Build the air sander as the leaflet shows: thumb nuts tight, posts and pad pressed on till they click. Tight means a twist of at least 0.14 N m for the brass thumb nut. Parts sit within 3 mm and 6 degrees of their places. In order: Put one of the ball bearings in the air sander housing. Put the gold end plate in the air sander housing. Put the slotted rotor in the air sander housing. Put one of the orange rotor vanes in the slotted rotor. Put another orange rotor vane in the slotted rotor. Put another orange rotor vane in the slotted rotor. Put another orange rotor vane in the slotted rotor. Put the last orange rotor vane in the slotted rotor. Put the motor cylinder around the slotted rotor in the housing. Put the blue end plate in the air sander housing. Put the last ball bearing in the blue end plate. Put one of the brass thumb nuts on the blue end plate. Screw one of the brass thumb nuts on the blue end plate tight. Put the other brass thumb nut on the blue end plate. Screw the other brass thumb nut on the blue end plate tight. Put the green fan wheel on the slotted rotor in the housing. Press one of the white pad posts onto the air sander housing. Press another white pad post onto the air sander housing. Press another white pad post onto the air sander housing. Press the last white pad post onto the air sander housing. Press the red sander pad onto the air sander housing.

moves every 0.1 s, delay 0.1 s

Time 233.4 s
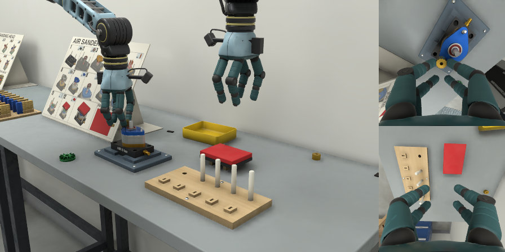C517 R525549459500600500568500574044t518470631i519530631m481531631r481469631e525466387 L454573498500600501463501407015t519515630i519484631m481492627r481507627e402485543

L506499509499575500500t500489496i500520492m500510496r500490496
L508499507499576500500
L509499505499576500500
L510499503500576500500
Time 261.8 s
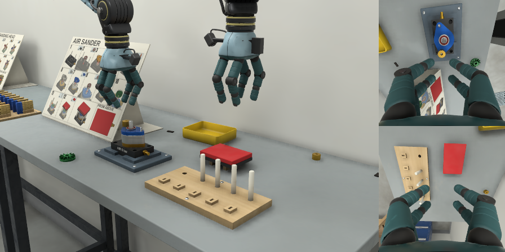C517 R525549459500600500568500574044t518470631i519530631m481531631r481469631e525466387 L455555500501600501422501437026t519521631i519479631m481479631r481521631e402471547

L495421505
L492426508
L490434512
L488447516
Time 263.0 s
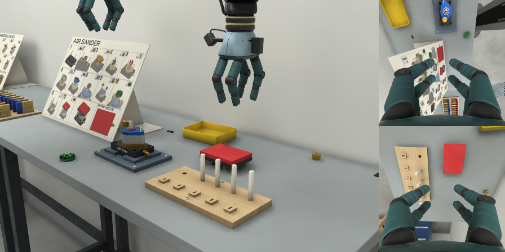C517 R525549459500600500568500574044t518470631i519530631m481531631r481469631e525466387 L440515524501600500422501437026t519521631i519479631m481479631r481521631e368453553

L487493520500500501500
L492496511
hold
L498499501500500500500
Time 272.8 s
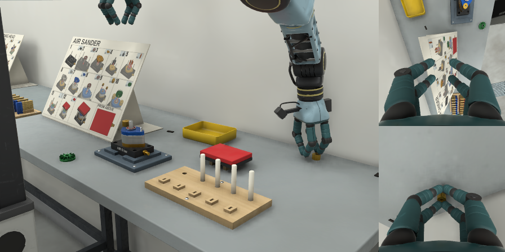C517 R575590485512599503474500597000t518496630i519509630m481506630r481493630e533491430 L451513545500600500422500437026t519521631i519479631m481479631r481521631e378454567

hold
hold
hold
R499500499
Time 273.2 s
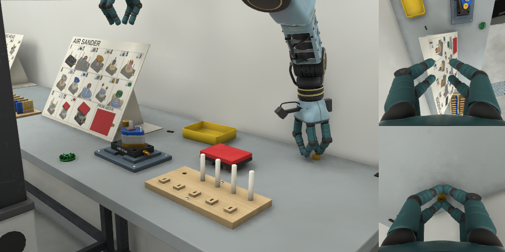C517 R575590485511599503474500597000t518496630i519509630m481506630r481493630e533491430 L451513545500600500422500437026t519521631i519479631m481479631r481521631e377454567

R498501499
R494502495
R489501490
R486501486
R485501484
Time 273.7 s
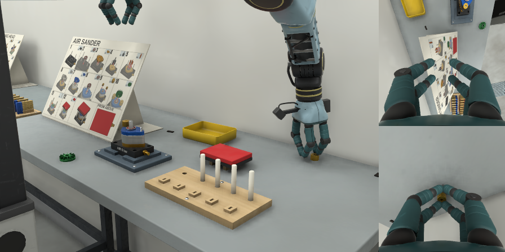C517 R573590483512599503474500597000t518496630i519509630m481506630r481493630e534490427 L451513545500600500422500437026t519521631i519479631m481479631r481521631e377454567

R485501484i500496499
R486501485
R489499489
R493495493
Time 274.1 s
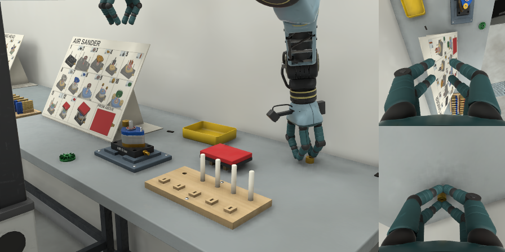C517 R568590479512599503474500597000t518496630i519509631m481506630r481493630e535489421 L451513545500600500422500437026t519521631i519479631m481479631r481521631e377454567

R497485496
R499476498
R499478499
hold
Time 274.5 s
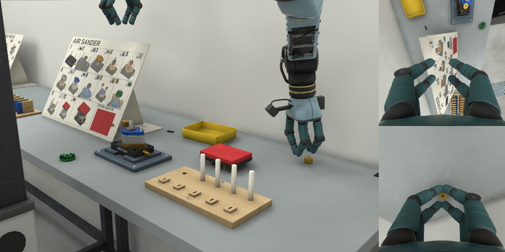C517 R568584478512599503474500597000t518496630i519509631m481506630r481493630e537486418 L451513545500600500422500437026t519521631i519479631m481479631r481521631e377454567

hold
hold
hold
hold
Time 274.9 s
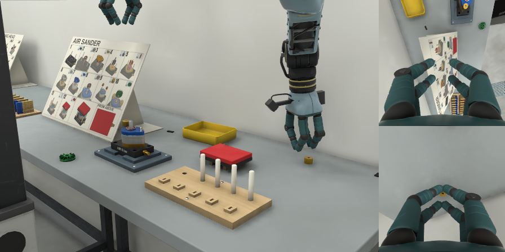C517 R568583478511599503474500597000t518496630i519509631m481506630r481493630e537485417 L451513545500600500422500437026t519521631i519479631m481479631r481521631e377454567

hold
hold
R500503494500485501500t500500499i500499499m500499500r500501500
R501507490500470501500t500491501i500506500m500508501r500492501
R503507489499456502500t500482501i500514500m500518501r500483501
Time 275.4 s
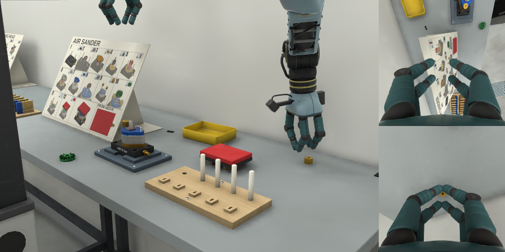C517 R568584477510599504462500593000t518494630i519509630m481508630r481492630e537485416 L451513545500600500422500437026t519521631i519479631m481479631r481521631e377454567

R504504492499449502500t500481501i500516501m500520501r500481501
R505499499498446502500m500514500r500486500
R504495504498444502500i500506500r500493500
R502492508497444501500t500499500m500502500r500498500
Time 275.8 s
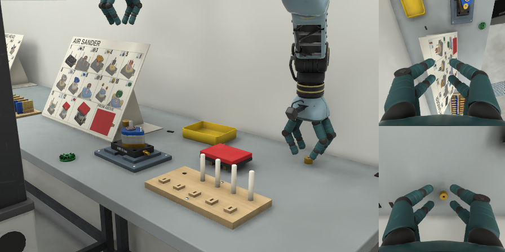C517 R569585475504600507417500556033t518475631i519524631m481526631r481474631e537486416 L451513545500600500422500437026t519521631i519479631m481479631r481521631e377454567

R502490510497444501500m500499500
R501490511497444500500m500499500r500501500
R502490511497444499500
R501490512497444499500
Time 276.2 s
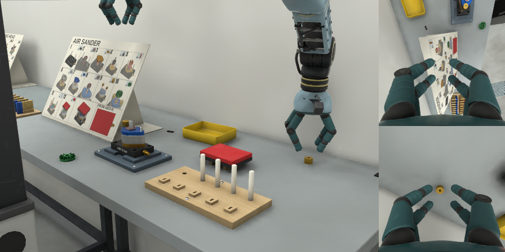C517 R570582479500600505400500497033t518475631i519525631m481525631r481474631e537486421 L451513545500600500422500437026t519521631i519479631m481479631r481521631e377454567

R502490512497444499500m500499500r500501500
R502495513497448498500i500499500r500501500
R501500512498454498500
R500506509499468498500r500501500
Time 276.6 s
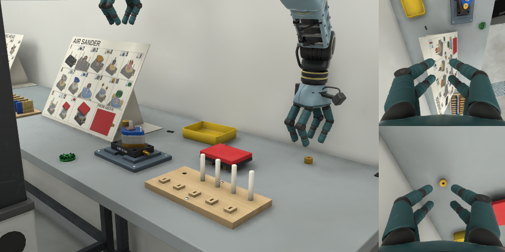C517 R571580483499600501419500441033t518475631i519524631m481525631r481475631e536486426 L451513545500600500422500437026t519521631i519479631m481479631r481521631e377454567

R499509505
R499507501
hold
hold
